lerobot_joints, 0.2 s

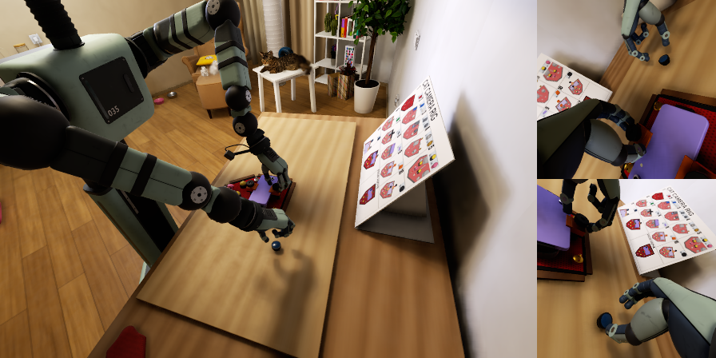R joints 106 23 31 86 4 -1 -60, 580 -126 65, -1 0 -100, 77 64 0, 35, tips 13 16 105, 20 63 105, 5 63 105, -8 34 55. L joints 110 7 36 100 24 23 -21, 526 45 70, -1 0 -100, -95 32 1, 30, tips 12 -18 105, 20 -61 106, 6 -61 106, -8 -34 54. Torso joints 775. Base. Camera 743 -467 590, -32 68 -66, 94 33 -11
{"right_j1.pos": 105.7, "right_j2.pos": 22.7, "right_j3.pos": 31.0, "right_j4.pos": 86.0, "right_j5.pos": 4.4, "right_j6.pos": -0.7, "right_j7.pos": -60.4, "right_grip.pos": 43, "right_thumb_x.pos": 12.9, "right_thumb_y.pos": 15.7, "right_thumb_z.pos": 104.9, "right_index_x.pos": 19.5, "right_index_y.pos": 62.8, "right_index_z.pos": 105.2, "right_middle_x.pos": 5.4, "right_middle_y.pos": 63.4, "right_middle_z.pos": 105.0, "right_ring_x.pos": -8.3, "right_ring_y.pos": 34.0, "right_ring_z.pos": 55.1, "left_j1.pos": 110.1, "left_j2.pos": 7.2, "left_j3.pos": 35.5, "left_j4.pos": 100.4, "left_j5.pos": 23.7, "left_j6.pos": 22.6, "left_j7.pos": -20.7, "left_grip.pos": 38, "left_thumb_x.pos": 12.4, "left_thumb_y.pos": -18.0, "left_thumb_z.pos": 104.6, "left_index_x.pos": 20.1, "left_index_y.pos": -60.9, "left_index_z.pos": 105.7, "left_middle_x.pos": 5.7, "left_middle_y.pos": -61.1, "left_middle_z.pos": 105.6, "left_ring_x.pos": -8.3, "left_ring_y.pos": -34.1, "left_ring_z.pos": 54.2, "t1.pos": 774.9, "forward.pos": 0.0, "left.pos": 0.0, "turn_left.pos": 0.0}

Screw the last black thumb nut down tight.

{"right_j1.pos": 105.7, "right_j2.pos": 22.7, "right_j3.pos": 31.0, "right_j4.pos": 85.9, "right_j5.pos": 4.4, "right_j6.pos": -0.7, "right_j7.pos": -60.4, "right_grip.pos": 43, "right_thumb_x.pos": 12.8, "right_thumb_y.pos": 16.0, "right_thumb_z.pos": 104.8, "right_index_x.pos": 19.6, "right_index_y.pos": 63.0, "right_index_z.pos": 105.2, "right_middle_x.pos": 5.4, "right_middle_y.pos": 63.4, "right_middle_z.pos": 104.9, "right_ring_x.pos": -8.5, "right_ring_y.pos": 33.8, "right_ring_z.pos": 54.7, "left_j1.pos": 106.5, "left_j2.pos": -1.4, "left_j3.pos": 43.7, "left_j4.pos": 95.0, "left_j5.pos": 51.1, "left_j6.pos": 23.0, "left_j7.pos": 14.3, "left_grip.pos": 25, "left_thumb_x.pos": 12.4, "left_thumb_y.pos": -23.0, "left_thumb_z.pos": 104.6, "left_index_x.pos": 20.1, "left_index_y.pos": -54.9, "left_index_z.pos": 105.7, "left_middle_x.pos": 5.7, "left_middle_y.pos": -55.1, "left_middle_z.pos": 105.6, "left_ring_x.pos": -8.3, "left_ring_y.pos": -33.8, "left_ring_z.pos": 54.7, "t1.pos": 774.8, "forward.pos": 0.0, "left.pos": 0.0, "turn_left.pos": 0.0}
